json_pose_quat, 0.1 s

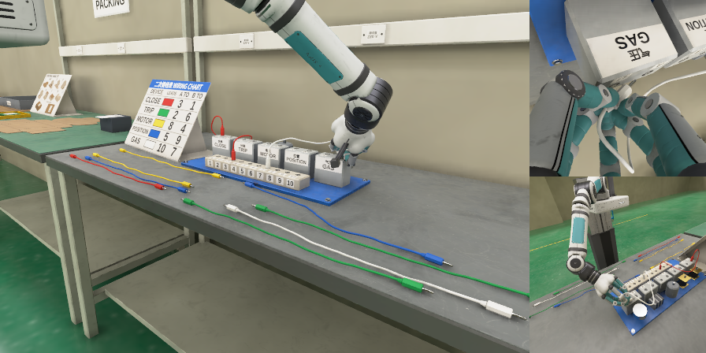R 772 -310 108, 67 46 -58, 41 42 81, 10, tips 0 -12 139, 3 9 141, -10 8 140, -15 -1 141, -11 -10 148. Camera -81 -672 302, 77 56 -29, 59 -80 2
{"arm": {"position": [0.772, -0.310, 0.108], "rotation": [0.235, 0.367, 0.811, 0.391], "gripper": 0.010, "thumb": [0.000, -0.012, 0.139], "index": [0.003, 0.009, 0.141], "middle": [-0.010, 0.008, 0.140], "ring": [-0.015, -0.001, 0.141], "little": [-0.011, -0.010, 0.148]}}

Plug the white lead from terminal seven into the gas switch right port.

{"arm": {"position": [0.769, -0.305, 0.094], "rotation": [0.194, 0.382, 0.840, 0.334], "gripper": 0.014, "thumb": [0.000, -0.003, 0.133], "index": [-0.023, 0.007, 0.119], "middle": [-0.013, -0.019, 0.121], "ring": [0.011, -0.015, 0.122], "little": [0.023, 0.009, 0.117]}}
